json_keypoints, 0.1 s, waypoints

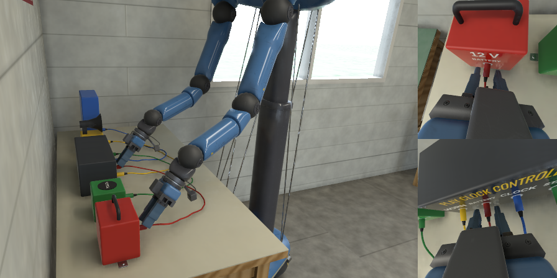R 635 43 867, 65 18 -74, 1 -97 -23, 32. L 632 477 867, 65 17 -74, 0 -97 -23, 32. Base. Camera 810 1263 1405, -40 -86 -33, -91 40 5
{"right": {"points": [556.9, 21.4, 955.2, 634.7, 68.4, 872.6, 635.1, 17.7, 860.6]}, "left": {"points": [554.2, 456.4, 955.8, 632.2, 451.8, 861.1, 632.4, 502.6, 873.1]}, "base": [0.0, 0.0, 0.000]}

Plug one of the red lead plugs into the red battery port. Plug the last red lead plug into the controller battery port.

{"right": {"points": [519.6, 22.6, 993.5, 595.6, 82.3, 908.7, 595.8, -8.8, 894.9]}, "left": {"points": [515.8, 457.9, 993.8, 591.6, 425.8, 895.1, 592.5, 516.9, 909.2]}, "base": [0.4, 0.1, 0.000]}
